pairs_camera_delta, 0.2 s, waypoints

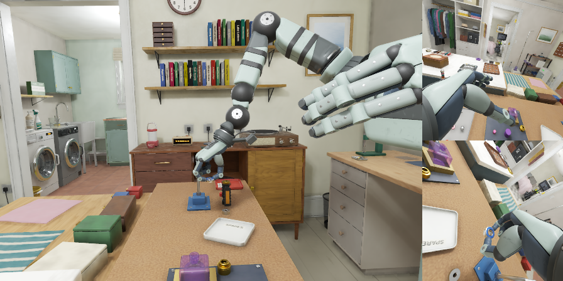R -6 115 728, 1 99 13, -93 6 -37, 10, tips 14 23 91, 15 54 91, 5 37 57, -8 35 50. L 133 -32 253, -41 37 83, 89 -4 46, 81, tips 13 10 103, 18 -89 104, 3 -89 105, -11 -90 102. Base. Camera 338, -2 -99 -14

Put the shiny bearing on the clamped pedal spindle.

R: position x=-15 y=-30 z=+44 rotation rx=+0.2 ry=+6.9 rz=+1.0 grip=-3 thumb thumb_x=+0 thumb_y=+1 thumb_z=-1 index index_x=+0 index_y=-3 index_z=-1 middle middle_x=+0 middle_y=+0 middle_z=+0 ring ring_x=+0 ring_y=+0 ring_z=+0 | L: position x=+0 y=+0 z=+0 rotation rx=-0.1 ry=+0.0 rz=+0.0 | base forward=+0 left=+0 turn_left=+0.0
